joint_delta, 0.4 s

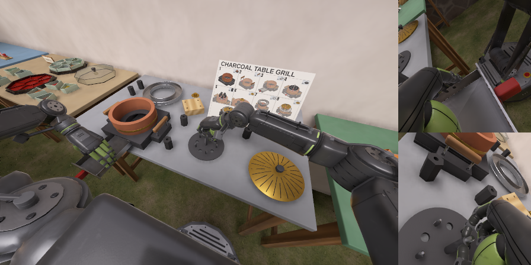R joints 79 9 -89 84 79 -48 2, 462 150 49, 1 6 -100, 28 96 6, 3, tips 18 34 106, 20 57 108, 6 45 62, -10 43 56, -22 42 51. L joints 71 108 -92 91 131 -88 -113, 191 522 38, -10 -3 -99, 0 100 -3, 96, tips 15 21 120, 21 -113 121, 4 -110 124, -13 -110 121, -28 -100 104. Torso joints 398. Base. Head 23 48. Camera 94 34 515, 62 26 -75, 39 -92 0

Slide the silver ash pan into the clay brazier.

R499500500499501500499497t501514492i501485490m500500500r500500499l500500500 L502479509485500500509500t495458505i499535508m500513501r501517503l500500500 B500500500 E499500
